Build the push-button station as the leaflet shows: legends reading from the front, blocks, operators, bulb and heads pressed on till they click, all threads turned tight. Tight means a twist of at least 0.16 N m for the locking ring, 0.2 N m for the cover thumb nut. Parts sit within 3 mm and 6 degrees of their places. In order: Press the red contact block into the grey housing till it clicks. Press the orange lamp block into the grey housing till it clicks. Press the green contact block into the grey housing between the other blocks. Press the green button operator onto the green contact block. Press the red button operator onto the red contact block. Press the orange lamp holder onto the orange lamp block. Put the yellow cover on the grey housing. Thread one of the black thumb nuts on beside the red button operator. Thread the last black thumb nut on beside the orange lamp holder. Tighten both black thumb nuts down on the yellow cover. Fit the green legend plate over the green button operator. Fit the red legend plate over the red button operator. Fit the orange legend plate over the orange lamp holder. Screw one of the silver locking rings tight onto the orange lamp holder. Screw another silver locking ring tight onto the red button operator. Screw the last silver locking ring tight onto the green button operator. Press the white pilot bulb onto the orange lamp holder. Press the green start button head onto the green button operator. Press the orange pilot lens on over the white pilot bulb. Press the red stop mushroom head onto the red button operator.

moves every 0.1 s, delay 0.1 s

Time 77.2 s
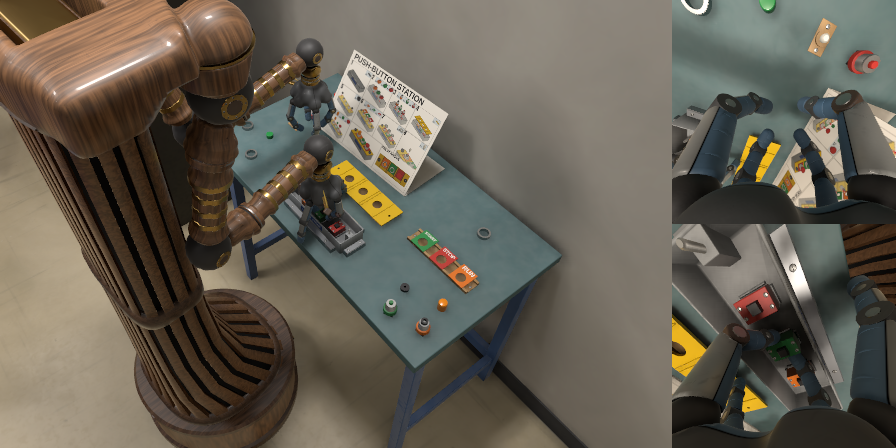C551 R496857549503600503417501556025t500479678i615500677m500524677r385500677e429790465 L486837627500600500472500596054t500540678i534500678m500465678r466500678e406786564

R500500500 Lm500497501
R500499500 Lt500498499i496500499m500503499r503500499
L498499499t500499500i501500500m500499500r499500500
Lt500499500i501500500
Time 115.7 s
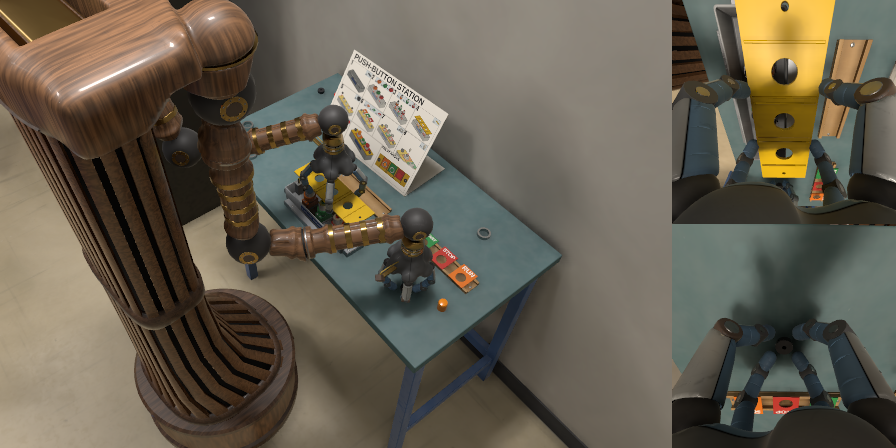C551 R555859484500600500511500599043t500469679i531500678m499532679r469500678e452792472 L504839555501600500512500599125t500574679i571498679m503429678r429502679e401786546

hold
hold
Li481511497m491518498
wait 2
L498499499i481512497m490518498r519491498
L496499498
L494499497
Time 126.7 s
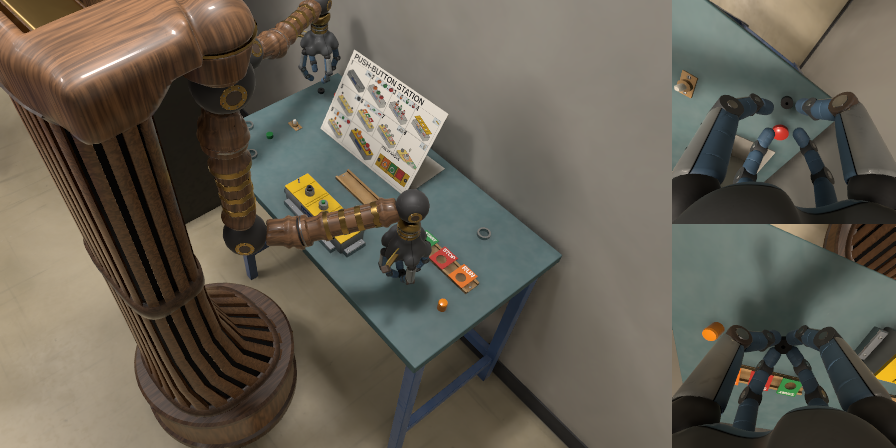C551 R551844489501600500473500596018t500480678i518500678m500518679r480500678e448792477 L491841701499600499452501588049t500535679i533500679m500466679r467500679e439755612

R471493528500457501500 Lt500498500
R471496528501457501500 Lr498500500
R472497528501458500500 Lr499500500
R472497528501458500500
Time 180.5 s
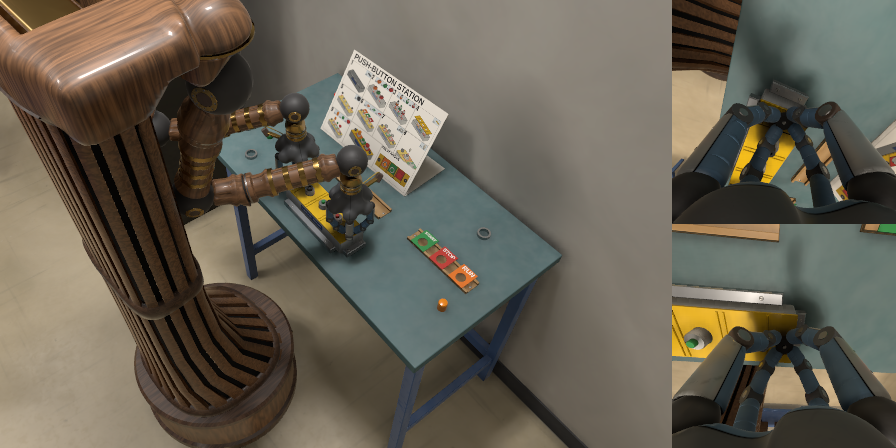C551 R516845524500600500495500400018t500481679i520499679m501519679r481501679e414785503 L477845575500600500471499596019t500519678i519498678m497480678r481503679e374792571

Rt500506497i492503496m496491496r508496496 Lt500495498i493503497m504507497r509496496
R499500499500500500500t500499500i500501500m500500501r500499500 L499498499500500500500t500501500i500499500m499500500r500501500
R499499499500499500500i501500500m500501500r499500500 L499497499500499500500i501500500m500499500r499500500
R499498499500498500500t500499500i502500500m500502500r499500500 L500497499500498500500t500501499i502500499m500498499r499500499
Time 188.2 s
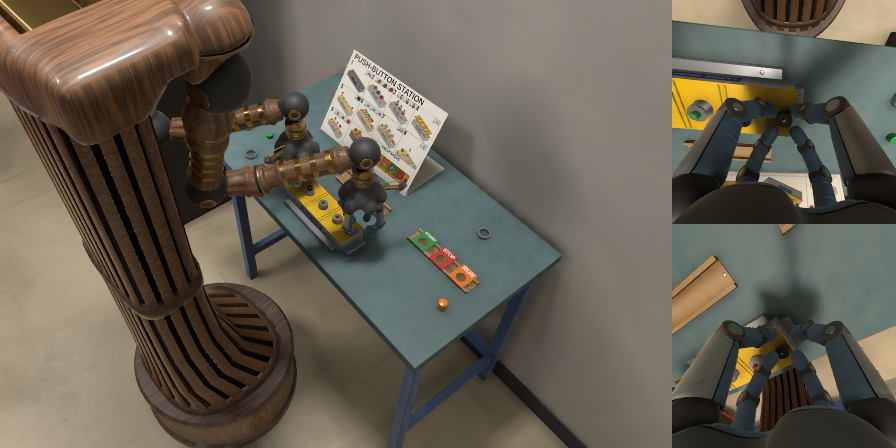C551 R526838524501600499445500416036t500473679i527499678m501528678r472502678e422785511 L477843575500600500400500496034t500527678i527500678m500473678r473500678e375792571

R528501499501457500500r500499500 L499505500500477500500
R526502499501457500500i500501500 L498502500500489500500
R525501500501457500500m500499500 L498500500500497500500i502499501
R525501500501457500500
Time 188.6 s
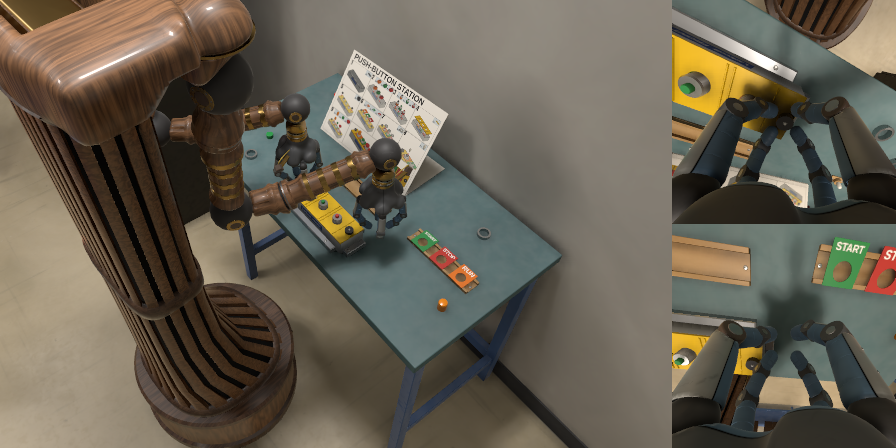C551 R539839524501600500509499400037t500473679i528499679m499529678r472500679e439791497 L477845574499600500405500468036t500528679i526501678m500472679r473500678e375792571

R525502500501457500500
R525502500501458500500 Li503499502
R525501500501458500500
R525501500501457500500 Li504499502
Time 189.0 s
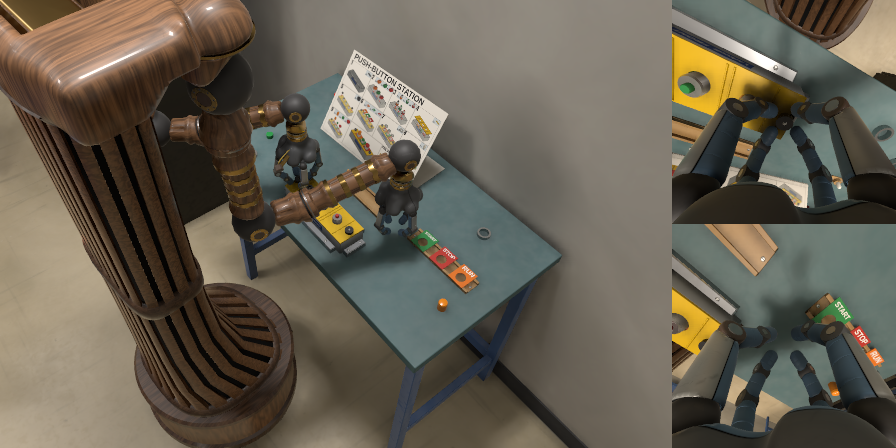C551 R551840524500600500569500427036t500473679i528500679m499528678r472500679e453792489 L477845574499600500405499468036t500528679i526500678m500473679r473500678e375792571

R526502500501457499500
R528502499500458499500e533495485
R528501499500460500500e536494483 Li505499502
R527501499501464500500e534493485
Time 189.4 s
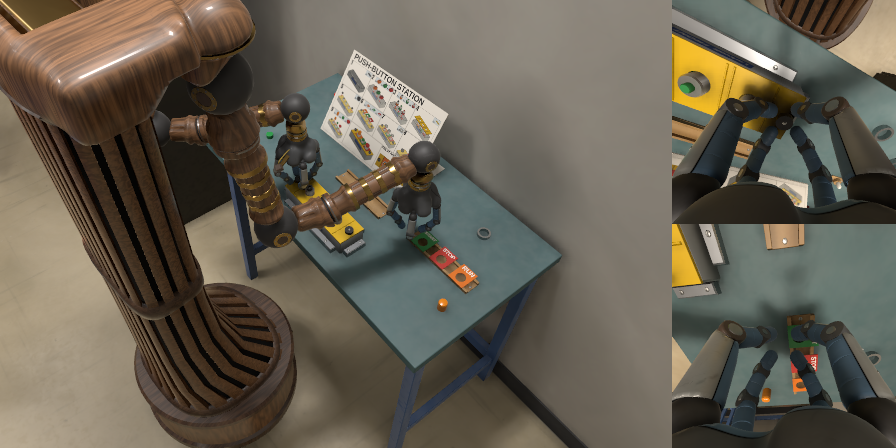C551 R563842524500600500599500485036t500473679i528500679m499528678r472500679e468791483 L477845574499600500405499468036t500528679i526500679m500472679r473500678e375792571

R523501501501471499500e529493488
R517500500501480499500
R510500500501488500500 Li506498502
R504499501
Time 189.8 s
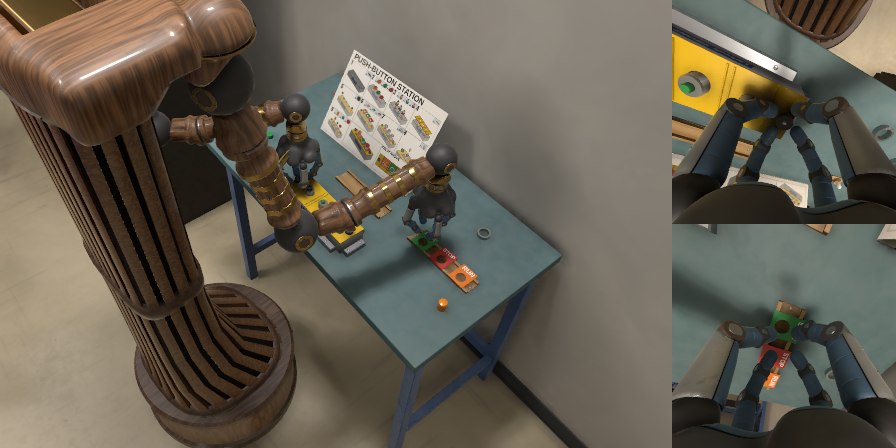C551 R573842524499600500597501524036t500473679i528500679m499528678r472500679e481788477 L477845574499600500405499468036t500528679i526501678m500472679r473500678e374792571

R500498500500499499500
Li506498502
hold
R499499500 Li507498503
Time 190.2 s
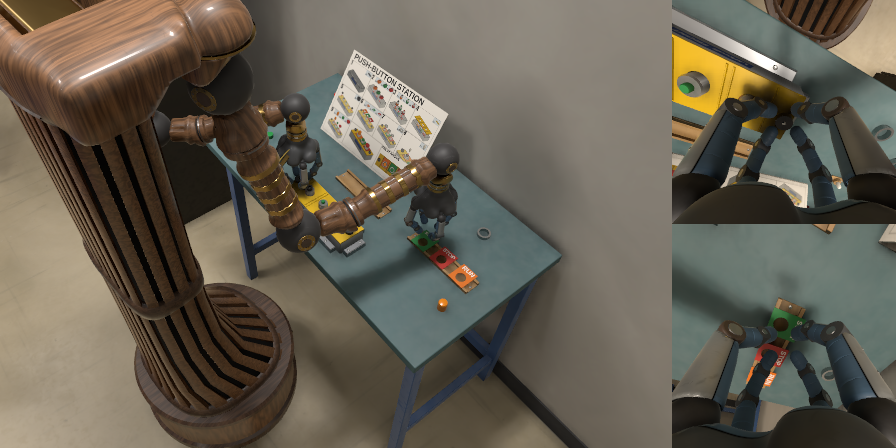C551 R574842524500600500596500527036t500473679i528500679m499528678r472500679e482787477 L477845574499600500405499468036t500528679i527500678m500472679r473500678e374792571

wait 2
Rt500499500
Rt500491503i512500504m501508503r488500505
Rt500468508i539500508m501532508r460500509
Rt500448507i582500499m500560506r418500499 Li507498503
Rt500438500i600500480m500564500r401500479 Li508498503
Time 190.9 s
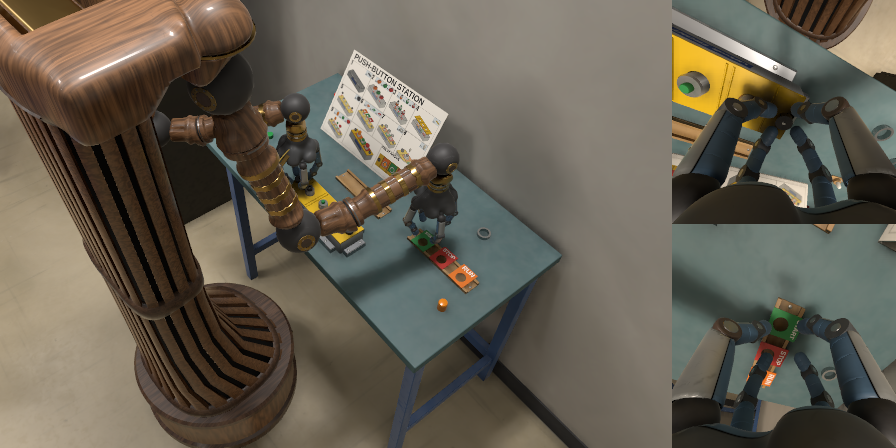C551 R574842524500600500596500527073t500453685i550500685m500545684r449500686e482787477 L477845575499600500405499468036t500528679i527500678m500472679r473500678e374792571

Rt500452494i574500477m500554493r426500476
Rt500468492
Rt500484495i513500490m500514495r485500489
Ri507500494r492500493
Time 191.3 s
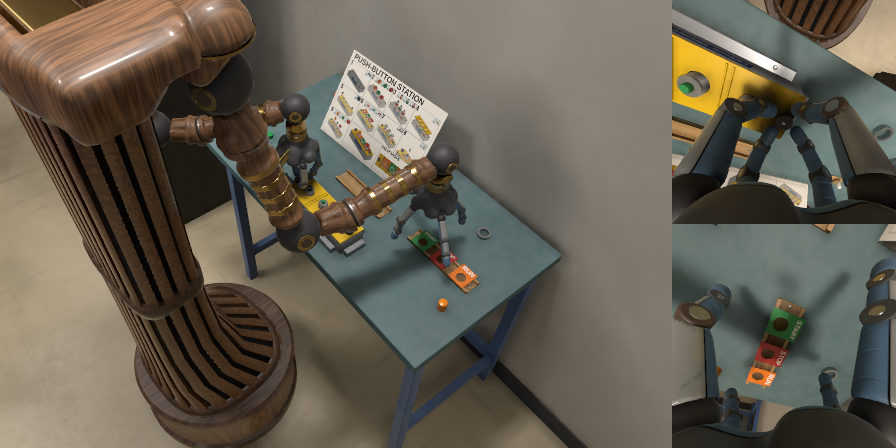C551 R574842524500600500596500527194t500393680i638500665m500607680r362500664e482787477 L477845575499600500405499468036t500528679i527500678m500472679r473500678e374792571

Rt500497499i508500493r495500496
Rt500501500i510500491 Lt500498500i506499503m500502500
Ri508500493r495500496 Lt500494500i498500502m500506500r504500501
Ri504500496r497500497 L499501499500501500500i496500501
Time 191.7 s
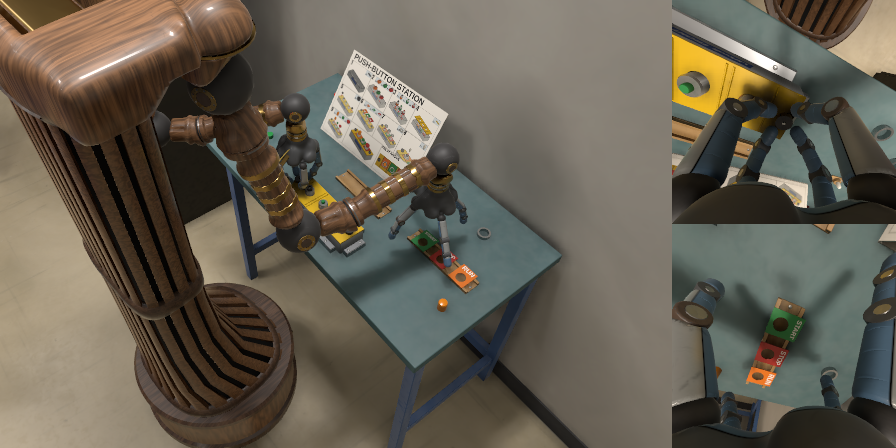C551 R574842524500600500596500527195t500389679i644500660m500609679r357500660e482787477 L477845575499600500405499468034t500527679i527500678m500473679r473500678e374792571

Rr498500498 L499501499500502500500t500494499i495500500m500506499r505500500
Ri500500499r498500498 L499501500500503500500t500494500i495500500m500506500r506500500
Rr496500496 L499500500500508500500t500495500i495500500m500505500r506500500
L498500500500514500500t500501500i495500500m501500500r501500499
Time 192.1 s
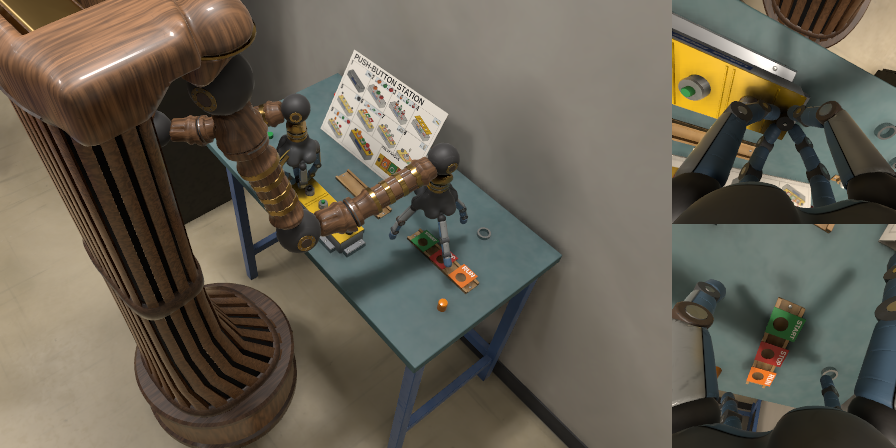C551 R574842524500600500596500527195t500390679i646500657m500609679r357500660e482787477 L477845574499600500404499473021t500520680i521500679m500480679r477500680e375792571

L499501500500518499500t500501499i494500500m501499499
Ri500500501 L499501500500521500500t500498499i498500499m501503499r504500498
L498501500500523500500t500489495i490500494m501513494r516498493
Ri500500501 L499501501500523500500t500482491i481502488m500523488r527496486
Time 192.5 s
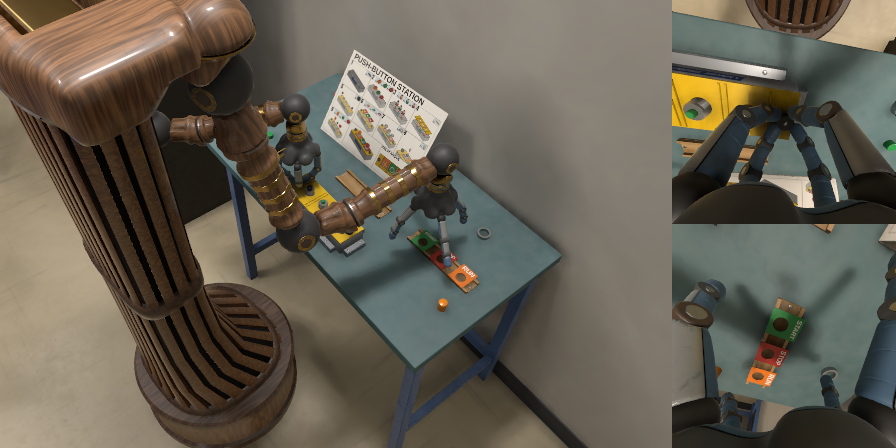C551 R574842524500600500596500527195t500390679i647500657m500609679r357500660e482787477 L477845574499600500400499501022t500521680i518499679m499479679r476503680e375792571

L499501501500523500500t500479489i475503484m501528483r533494481
L499500501500523500500i476505484r533491480
L500500501500524500500t500480489i477508485r532486480
L500500501500524499500i478511486m505528484r530482482
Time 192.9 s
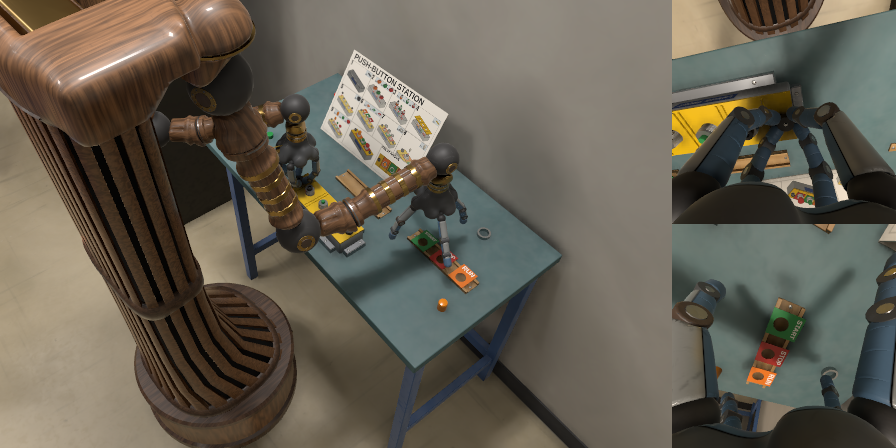C551 R574842524500600500596500527195t500390679i645500659m500609679r357500660e482787477 L477845574499600500406499535019t500519679i515494677m495481679r478511680e374792571

L501500502499517499500i479513486m507527483r530478481
Li479514487m510527484r530475481
L501500501t499481489i479516486m511527484r529474481
Lt499481489i477517485r528474482
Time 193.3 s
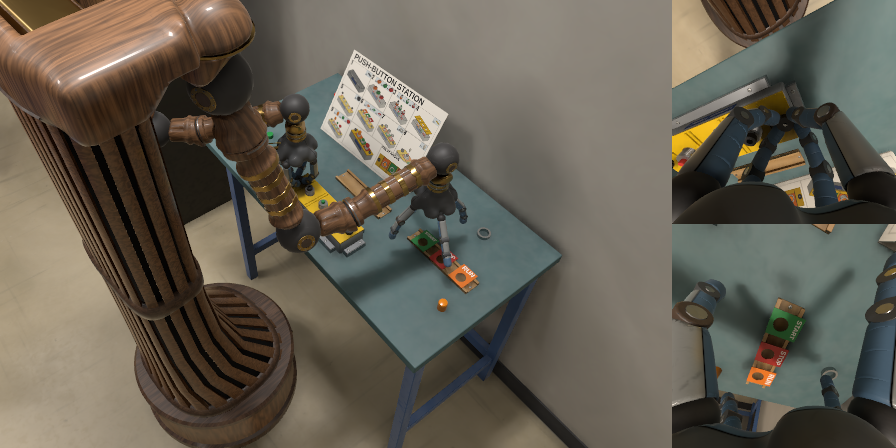C551 R574842524500600500596500527195t500390679i645500659m500609679r357500660e482787477 L476845574499600500414499551018t500518679i516494678m494481678r481513679e374792571

L499499500500500500500
Lt499481489i477519485m512527484
hold
Lt499482489i477509485m513528483
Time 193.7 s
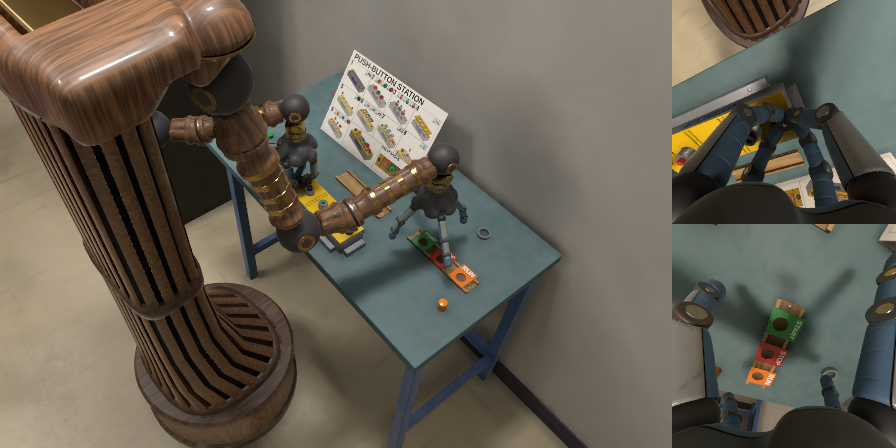C551 R574842524500600500596500527195t500390679i645500659m500609679r357500660e482787477 L476845574499600500414499550018t500518679i516504678m494480679r481512679e374792571

hold
L499499500500500500500t499482489i477507485m513528483
Lt499482489m514528483
Lt499482490r527475482
Lt499482490
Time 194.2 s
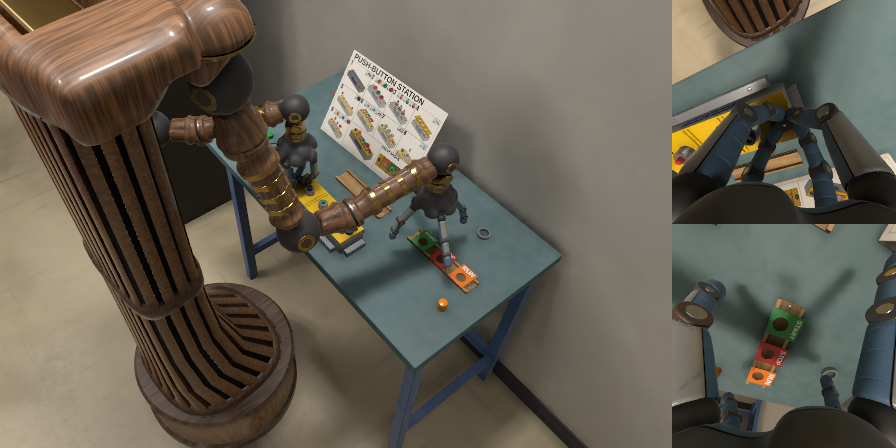C551 R574842524500600500596500527195t500390679i645500659m500609679r357500660e482787477 L476845574499600500413499549018t500517679i516504678m495480679r481512679e374792571

L498500500500500500500t499482490i477506485r524478484
Lt499482489m513529482r524478484
Lt498483489
Lt498483489m513529482
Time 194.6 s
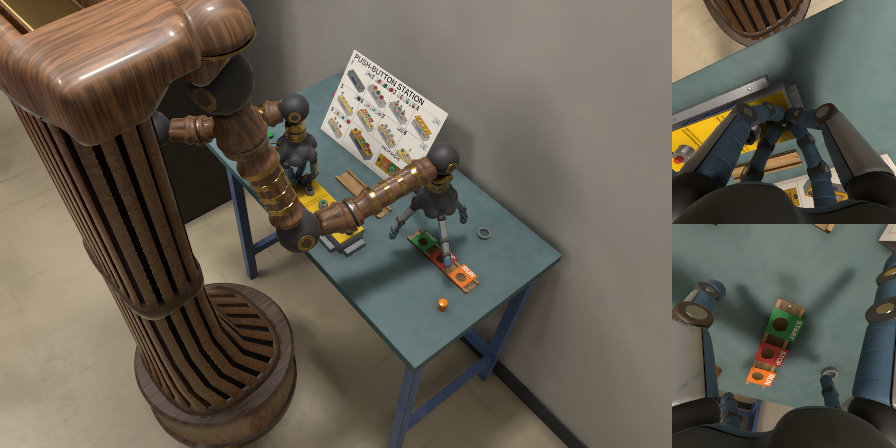C551 R574842524500600500596500527195t500390679i645500659m500609679r357500660e482787477 L476845574499600500412499548018t500517679i516504678m497479679r483509678e374792570

L499500500500502500500t499488493i483503490m508522488r519489489
L500500500500504500500t500496498i495501497m503507497r505496497
L501500500500505500500t500501500i501500500m500499500r499500500
L501500500t500501500m500498500r498499500
L501500500t500501499i501501499m501497500r498498500
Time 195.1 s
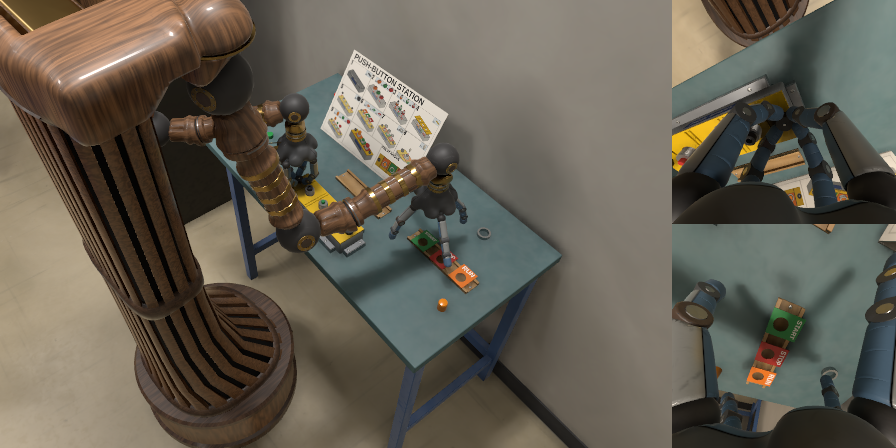C551 R574842524500600500596500527195t500390679i645500659m500609679r357500660e482787477 L477845574499600500414500551021t500519679i518503679m495479679r482511678e374792571

Lt500501499i502501499m501497500r497497500
Lt500505499i506500500m502493500r494496500
Lt500509499i510498500m503490500r490495500
Li509497501m504490501r491494501
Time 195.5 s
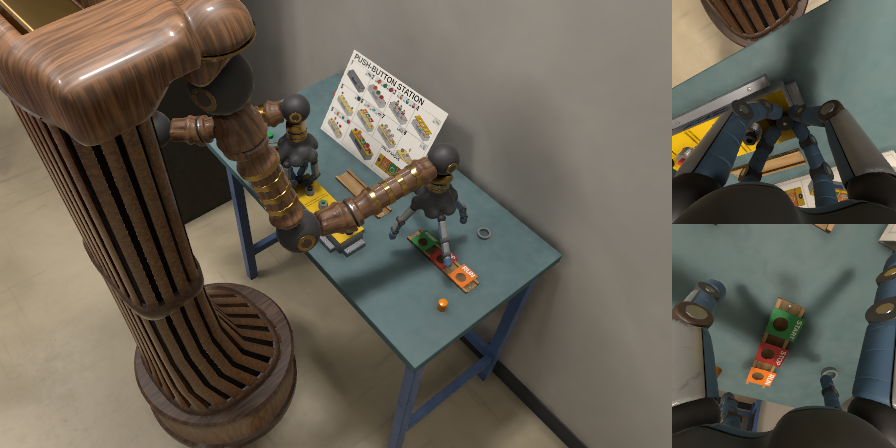C551 R574842524500600500596500527195t500390679i645500659m500609679r357500660e482787477 L477845574499600500415499552028t500523679i522504678m497475678r477508678e374792571

Lt500504500i505497501m504492501r496493501
Lt500500501m503493502
Lm503493502
Lr501499500
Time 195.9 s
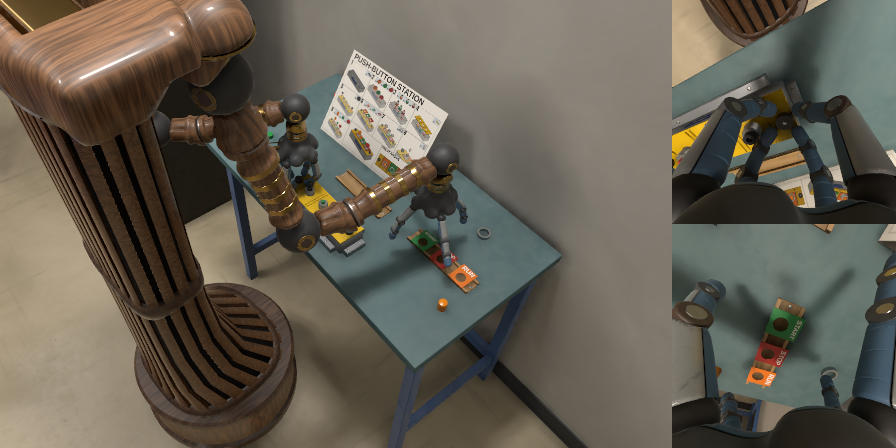C551 R574842524500600500596500527195t500390679i645500659m500609679r357500660e482787477 L477845574499600500415500552038t500529679i528500679m500471677r471501679e375792571

L499498499t500499500r501499500
L499498500m502495503
Lm501497502
Lm500499502
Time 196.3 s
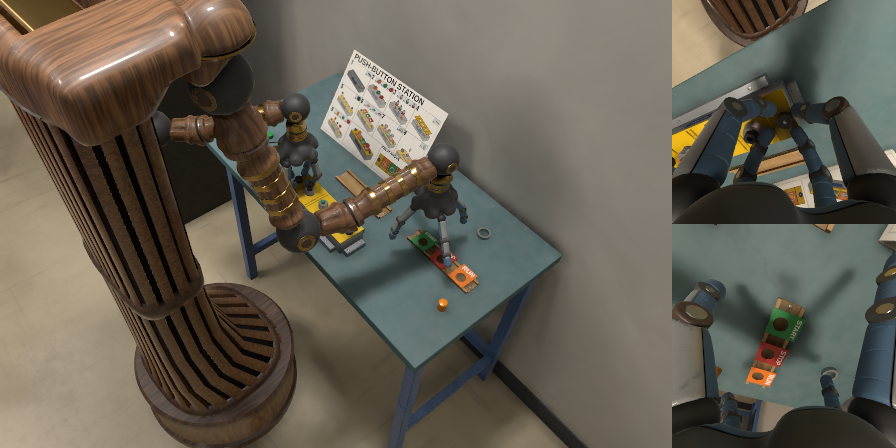C551 R574842524500600500596500527195t500390679i645500659m500609679r357500660e482787477 L477844574499600500415500552041t500528679i528500679m502467679r472500679e375792571

hold
Lm499500501
Rt500504500m500496500r497500498 L498500500m499500500
Rt500509500m500491500 Lm499501500
Rt500512500m500488500 L498499500500499500500
Rt500510500m500488500 L499498500500498500500m499502500
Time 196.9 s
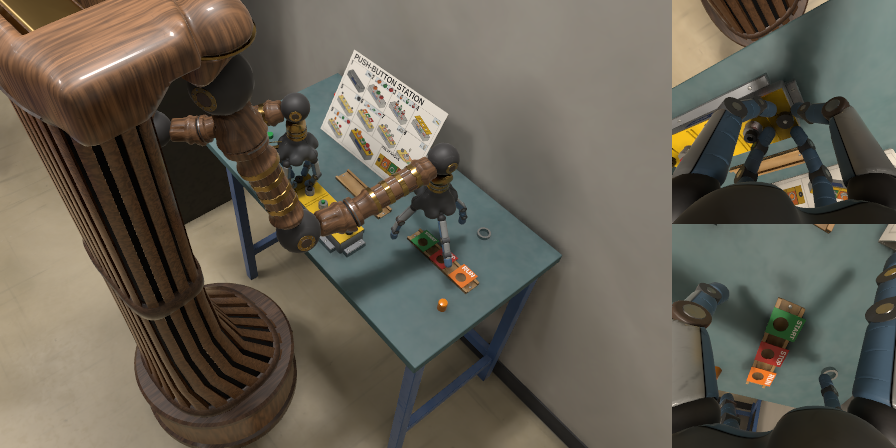C551 R574842524500600500596500527186t500397679i645500659m500603679r355500658e482787477 L477844574500600500415500552040t500528679i528500679m501468680r472500679e375792571

Rt500507500m500489500 L499497500500495500500m499503499
Rt500506500m500488500 L499496500500490500500m499503499
Rt500505500m500488500 L499496500500483500500m500503499
Rt500506500m500488500 L498497500500476500500
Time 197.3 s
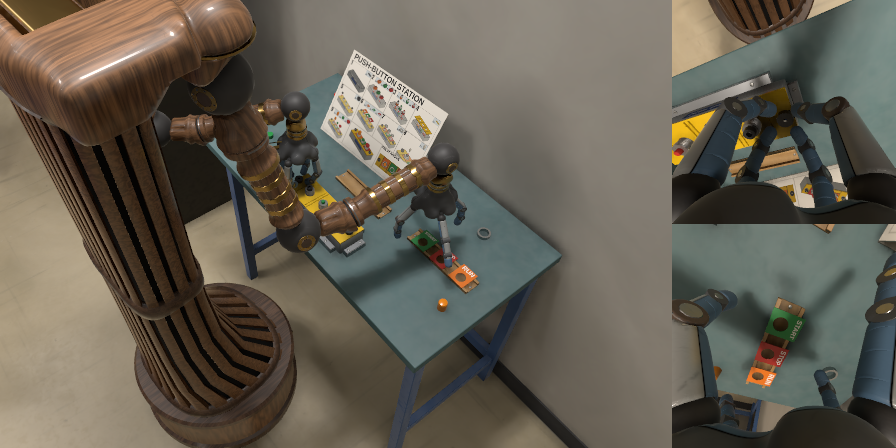C551 R574842524500600500596500527161t500407679i645500659m500588679r354500658e482787477 L477843574499600500409500541037t500528679i528500679m500471679r472500679e375792571

Rt500507500m500488500 L498499500500471500500
Rt500508500m500488500 L498502500500469500500
Rt500508500m500488500 L499505501500469500500
Rt500509500m500488500 L499505501500471500500
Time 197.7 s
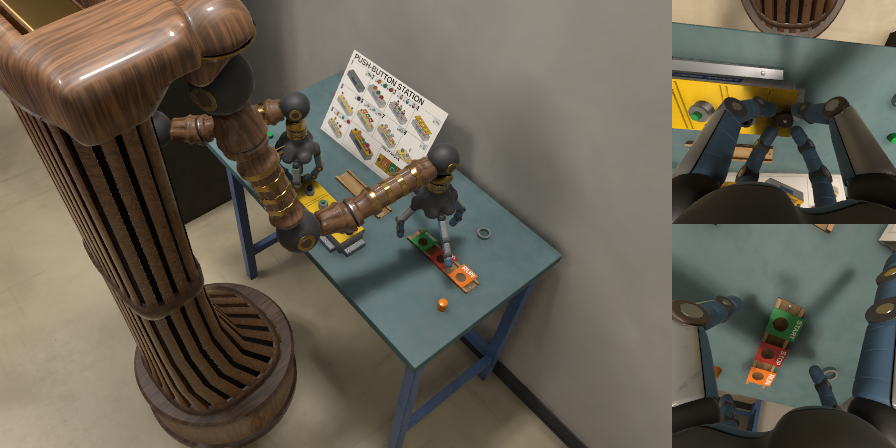C551 R574842524500600500596500527138t500416679i645500659m500574679r354500658e482787477 L477843574499600500400499497036t500528679i528500679m500472679r472500679e375792571

Rt500509500m500488500 L499504500500475500500
Rt500509500m500488500 L499502500500486499500
Rt500508500m500488500
Rt500510500m500490500
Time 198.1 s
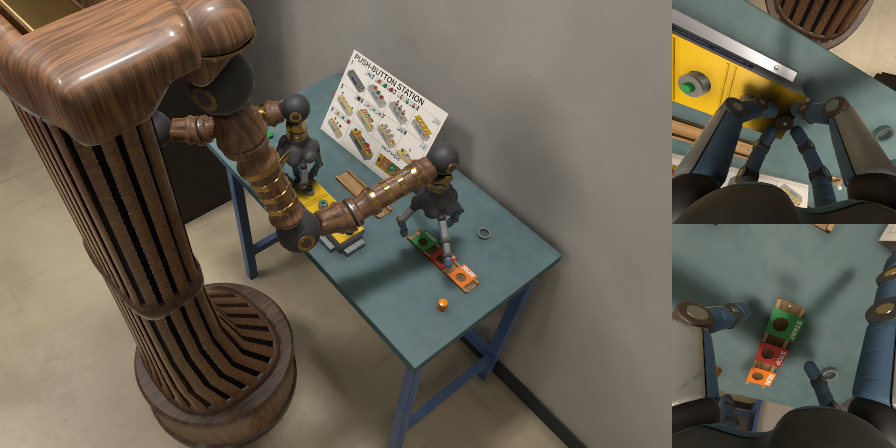C551 R574842524500600500596500527113t500427679i645500659m500560679r354500657e482787477 L477845574500600500405500468036t500528679i526501678m500472679r472500679e374792571

Rt500511500m500495500 Li502498501
Rt500512500m500496500
Rt500512500m500498500 L498500500t500497500i500499501m500503500r503500500
Rt500502499m500496499 Lt500495500i497499501m500505500r505500500
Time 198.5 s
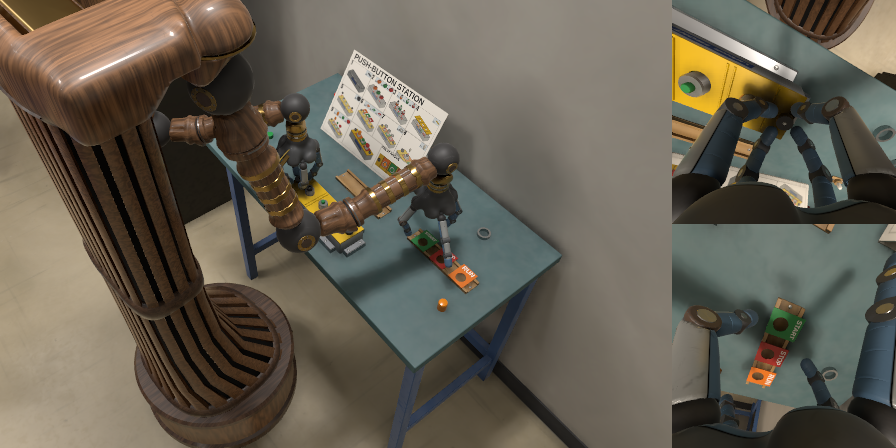C551 R574842524500600500596500527092t500440679i645500659m500552679r354500657e482787477 L477845574500600500405500468036t500528679i526501678m500472679r472500679e374792571

Rt500507498i499500501m500488497r504500504 L498500500500501500500t500495500m500505500r505500500
Rt500504500i501500499m500501500r499500500 L498500500500502500500t500495500i496500501m500505500r506500500
Rt500506499i500500499m500495499r501500501 L498500500500504500500t500495500i495500500m500505500r506500500
Rt500502501i502500498m500506502r499500499 L498500500500510500500t500495500i495500500m500505500r506500500
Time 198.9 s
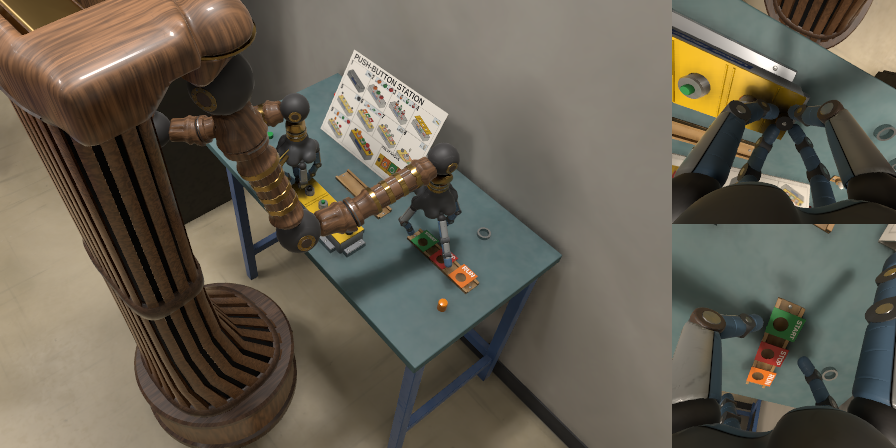C551 R574842524500600500596500527079t500448678i644500659m500547678r355500658e482787477 L477845574500600500404500471024t500521679i523500679m500478679r478500679e374792571

Ri503500497m500504501r499500499 L498501500500516500500t500499500i494500500m500505500r501500499
Rr497500497 L499501500500519500500i494500500m500500499
L499501500500522500500t500494497i494501496m501507496r509499495
Ri505500496 L498501500500523500500t500487493i485501491m502516491r520498490
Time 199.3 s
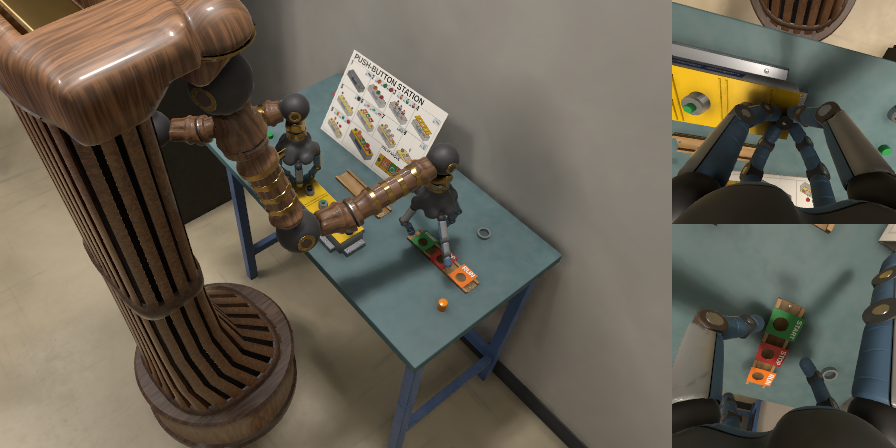C551 R574842524500600500596500527082t500449679i643500661m500551679r356500660e482787477 L477845574500600499400500495022t500521680i518499680m498479680r477502680e374792571

L498501501501523500500t500480489i477503485m502526485r529497484
Ri503500497 L499501500500523500500t500480489i475504484m503527484r529496483
Rr496500496 L499500500500523500500i476507485m505527484r528494484
L499500501500523500500i477509485m507527484r528492484
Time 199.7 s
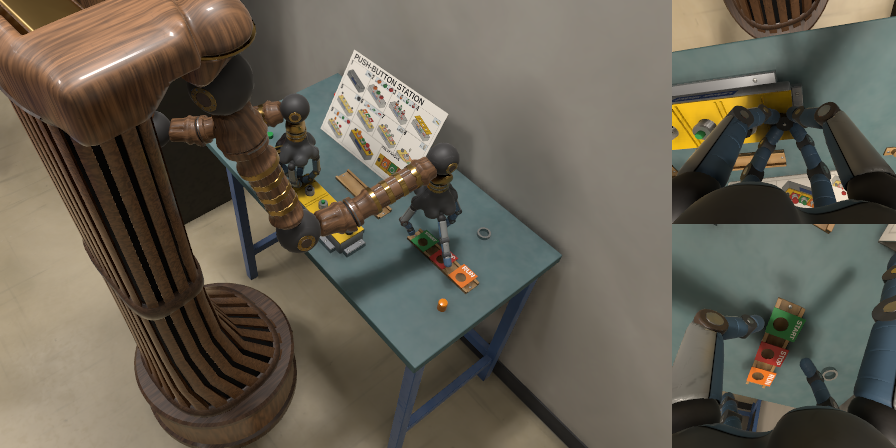C551 R574842524500600500596500527082t500449679i646500657m500551679r357500660e482787477 L477845574499600500404500529019t500519679i517495678m495480679r480505679e374792571

L499500501500522500500i477511485m509527484r528489484
L499500500500514500500i476513485m510527484r527487484
Li476515484r526484484
Lt499481489i475517484m511526484r526483484
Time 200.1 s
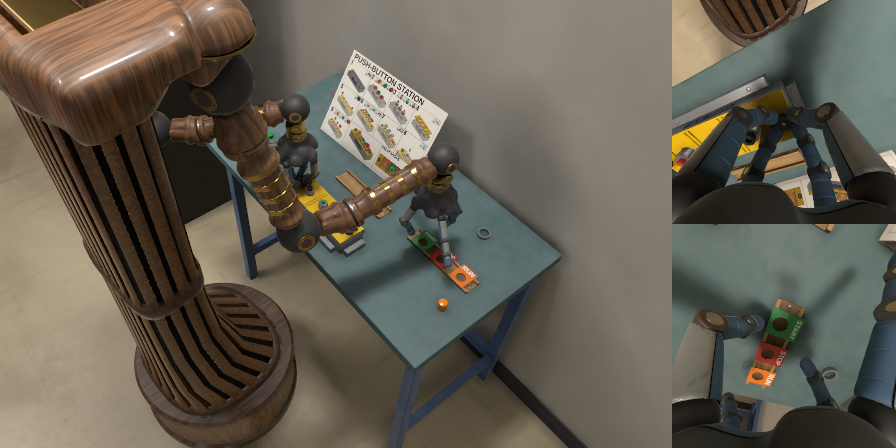C551 R574842524500600500596500527082t500449679i646500657m500551679r356500660e482787477 L477845575499600500415499552018t500518679i518493678m495481678r482508678e374792571

Lt499481489i475518484m512526484r526481484
R498501500
R498509501 Li475519483m513526483r526479483
R497517501
R496523501
